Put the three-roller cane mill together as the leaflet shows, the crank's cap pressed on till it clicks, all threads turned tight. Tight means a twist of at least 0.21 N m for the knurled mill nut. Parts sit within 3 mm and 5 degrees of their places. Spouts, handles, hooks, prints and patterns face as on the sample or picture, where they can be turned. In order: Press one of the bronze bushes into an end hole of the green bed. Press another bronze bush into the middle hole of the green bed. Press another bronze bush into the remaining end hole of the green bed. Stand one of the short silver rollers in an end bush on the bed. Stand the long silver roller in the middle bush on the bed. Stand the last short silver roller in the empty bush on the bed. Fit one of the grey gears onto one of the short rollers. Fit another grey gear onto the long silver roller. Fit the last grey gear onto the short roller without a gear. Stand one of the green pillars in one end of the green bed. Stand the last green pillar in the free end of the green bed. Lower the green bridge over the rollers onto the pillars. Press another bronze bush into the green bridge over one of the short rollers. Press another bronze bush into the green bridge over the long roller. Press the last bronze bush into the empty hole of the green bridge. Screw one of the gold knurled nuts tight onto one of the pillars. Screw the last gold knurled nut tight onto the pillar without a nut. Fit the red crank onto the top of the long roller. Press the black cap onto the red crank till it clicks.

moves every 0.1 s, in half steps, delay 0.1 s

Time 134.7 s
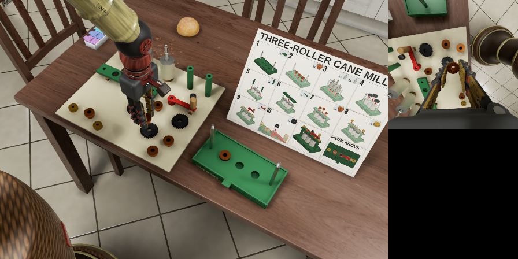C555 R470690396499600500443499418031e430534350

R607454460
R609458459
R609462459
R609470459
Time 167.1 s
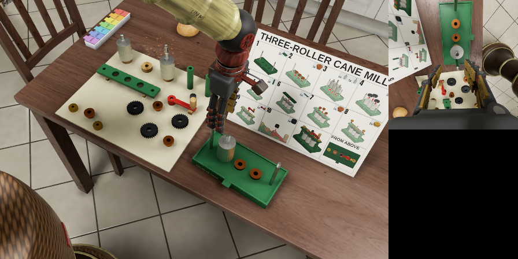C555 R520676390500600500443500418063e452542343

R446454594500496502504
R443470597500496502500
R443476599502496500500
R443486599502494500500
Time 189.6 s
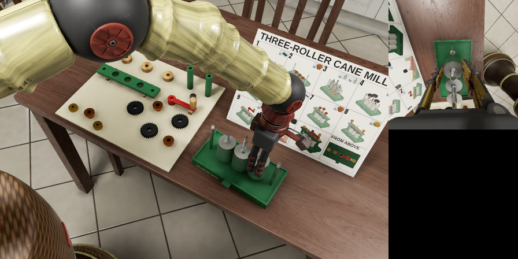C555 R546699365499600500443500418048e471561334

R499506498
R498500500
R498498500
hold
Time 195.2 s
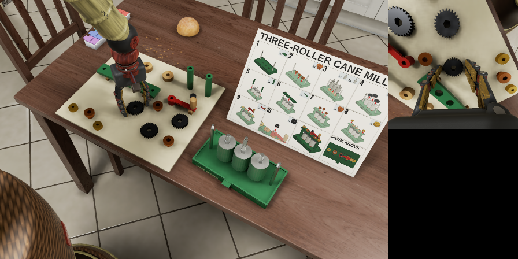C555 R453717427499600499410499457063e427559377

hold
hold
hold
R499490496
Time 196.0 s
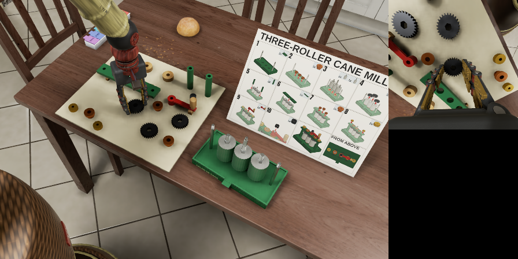C555 R455713426499600499410499456049e427556376

R565418452500484500500
R581424446500482500500
R587432441500480500500
R589440442499478498500
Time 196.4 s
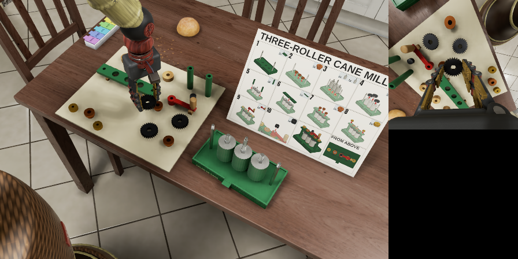C555 R468698418499600500416499446049e431546366

R589442440499478498500
R590446438499478498500
R592446436500478500500
R594450435500478500500
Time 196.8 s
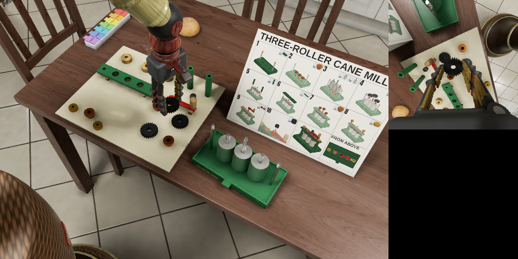C555 R486687406499600500425499434049e437540355

R596454437498478500500
R596458437499478498500
R592464436499478498500
R587472439500478498500
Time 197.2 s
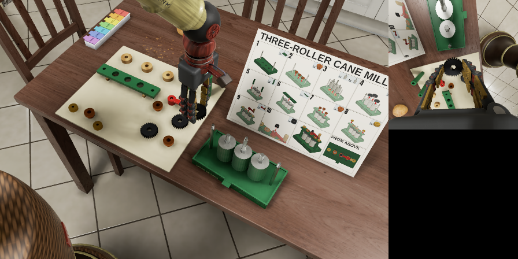C555 R505679393499600500436499423049e444538346

R577482445500480500500
R562494456498486500500
R547506466499490498500
R532514477500492498500
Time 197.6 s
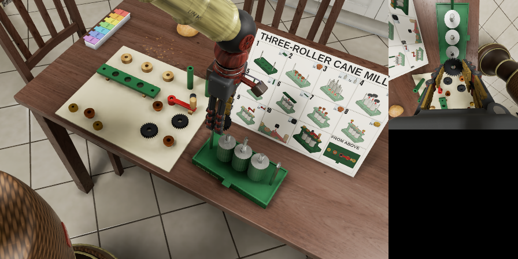C555 R520677383498600499446498416049e451540341

R520518484500494498500
R511522490
R506520493
R501512496
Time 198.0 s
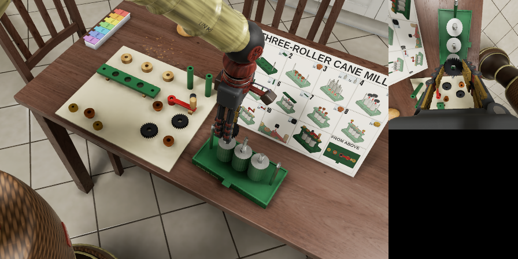C555 R524681381499600499449499414049e455543340

R499504496
hold
hold
R499496498
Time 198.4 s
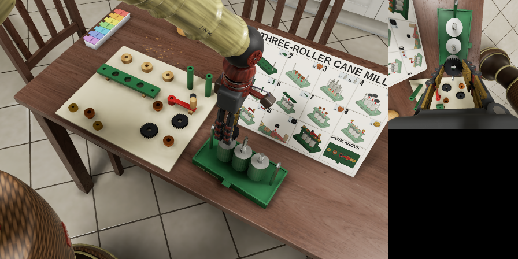C555 R524683381499600499449499414049e456544341

hold
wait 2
R500500498
R500504498500498500500
R500508498
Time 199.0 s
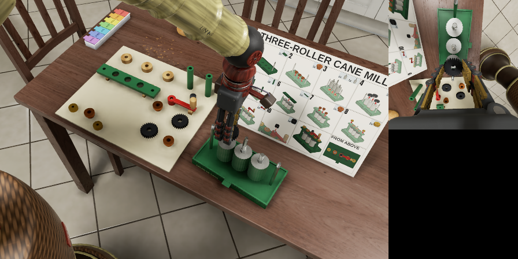C555 R524683381499600499449499414049e456544341

R499508498
R499510498
R499514498
R499518498
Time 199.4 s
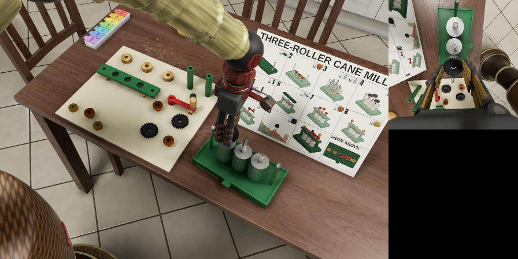C555 R524686381499600499450499413049e457546341

R499522498
R499518498
R499512498
R499510496
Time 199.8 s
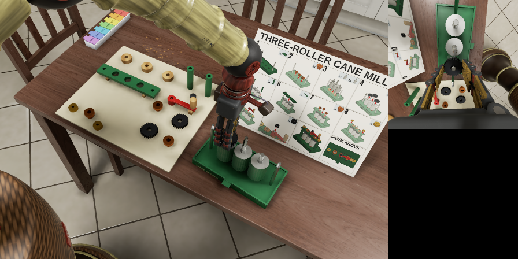C555 R524691381499600499450499413049e458549342

R499512498
R499510498
R499504498
R499500498
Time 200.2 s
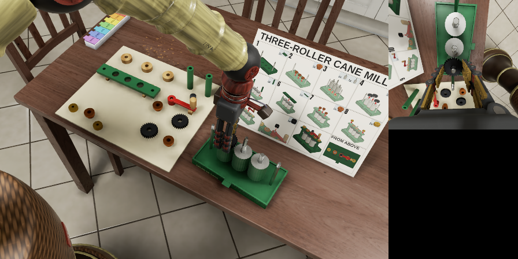C555 R524693381499600499450499413049e459550343

hold
hold
R499498498500500500517
hold
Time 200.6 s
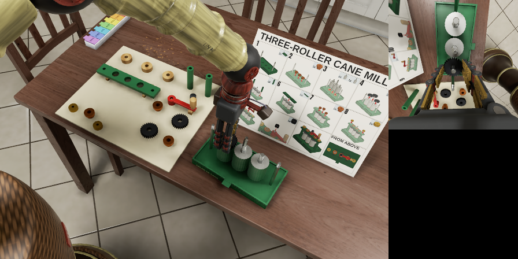C555 R525694381499600499450499414049e460551343

hold
hold
hold
hold
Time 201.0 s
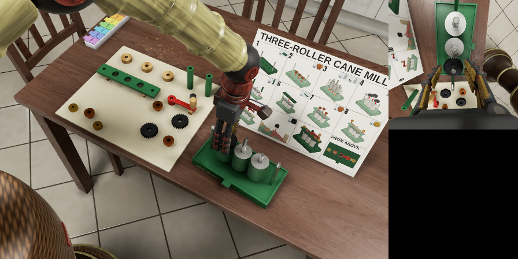C555 R524694381499600499450499414064e460551343

hold
R499488498
R499478498
R494456501502498500500
R485440502502492500500
